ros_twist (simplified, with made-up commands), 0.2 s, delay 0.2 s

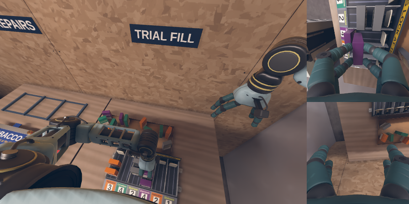R 441 -181 443, 0 0 -100, 0 100 0, 112, tips 19 -66 131, 19 66 131, -19 66 131, -19 -66 131. L 234 84 178, -18 -1 -98, 98 8 -18, 17, tips 19 17 130, 19 -17 130, -19 -16 130, -19 17 131. Base. Head 17 49. Camera 128 23 786, 63 20 -75, 30 -95 0

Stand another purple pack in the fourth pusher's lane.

right_twist: {linear: {x: 0.000, y: 0.000, z: 0.000}, angular: {x: 0.00, y: 0.00, z: 0.00}}
right_gripper: {position: 0.112}
right_thumb: {thumb_x: 0.000, thumb_y: 0.000, thumb_z: 0.000}
right_index: {index_x: 0.000, index_y: 0.000, index_z: 0.000}
right_middle: {middle_x: 0.000, middle_y: 0.000, middle_z: 0.000}
right_ring: {ring_x: 0.000, ring_y: 0.000, ring_z: 0.000}
left_twist: {linear: {x: 0.005, y: -0.001, z: -0.104}, angular: {x: 0.00, y: 0.00, z: 0.00}}
left_gripper: {position: 0.003}
left_thumb: {thumb_x: 0.000, thumb_y: 0.000, thumb_z: 0.000}
left_index: {index_x: 0.000, index_y: 0.000, index_z: 0.000}
left_middle: {middle_x: 0.000, middle_y: 0.000, middle_z: 0.000}
left_ring: {ring_x: 0.000, ring_y: 0.000, ring_z: 0.000}
cmd_vel: {linear: {x: 0.000, y: 0.000}, angular: {z: 0.00}}
head: {pan: 0.00, tilt: 0.00}
